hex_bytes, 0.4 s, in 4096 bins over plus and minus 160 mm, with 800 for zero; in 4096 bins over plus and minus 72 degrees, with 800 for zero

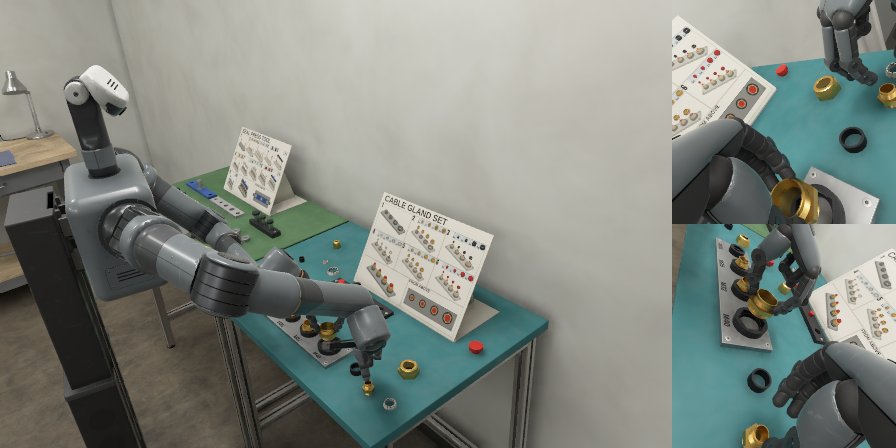R -10 879 983, 0 100 0, 3 0 100, 29, tips 17 24 124, 26 69 125, 6 69 124, -13 40 67. L -102 875 1146, -1 100 -1, -99 -1 -12, 33, tips 16 -21 123, 26 -70 125, 6 -71 125, -13 -42 57. Base. Camera 959, -4 45 89, 100 9 0

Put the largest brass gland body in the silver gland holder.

7F88098CF7FC7F37F2B2180080080080080080080080080080080080080E80387D8197ED80ECF88008008008008008008008167FA7FD7E97FA800800800
